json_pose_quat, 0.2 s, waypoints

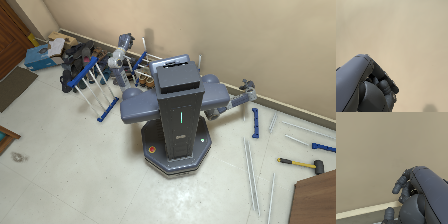R 313 -616 265, 59 24 -77, 43 -90 5, 15, tips 17 26 106, 17 68 107, 6 44 75, -10 40 66, -22 39 60. L 560 171 680, 74 -40 -54, -48 26 -84, 0, tips 21 -44 81, 17 -48 124, 7 -43 74, -10 -40 66, -23 -39 60. Base. Camera -523 78 1586, 48 -4 -88, -17 -98 -5
{"right": {"position": [0.313, -0.616, 0.265], "rotation": [0.052, -0.915, -0.218, -0.335], "gripper": 0.015, "thumb": [0.017, 0.026, 0.106], "index": [0.017, 0.068, 0.107], "middle": [0.006, 0.044, 0.075], "ring": [-0.010, 0.040, 0.066], "little": [-0.022, 0.039, 0.060]}, "left": {"position": [0.560, 0.171, 0.680], "rotation": [0.243, -0.449, 0.755, -0.412], "gripper": 0.000, "thumb": [0.021, -0.044, 0.081], "index": [0.017, -0.048, 0.124], "middle": [0.007, -0.043, 0.074], "ring": [-0.010, -0.040, 0.066], "little": [-0.023, -0.039, 0.060]}, "base": [0.000, 0.000, 0.000]}

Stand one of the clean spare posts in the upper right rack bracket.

{"right": {"position": [0.294, -0.635, 0.229], "rotation": [0.060, -0.942, -0.161, -0.289], "index": [0.016, 0.069, 0.108], "little": [-0.021, 0.039, 0.060]}, "left": {"index": [0.018, -0.047, 0.124], "ring": [-0.010, -0.040, 0.067], "little": [-0.022, -0.039, 0.060]}}
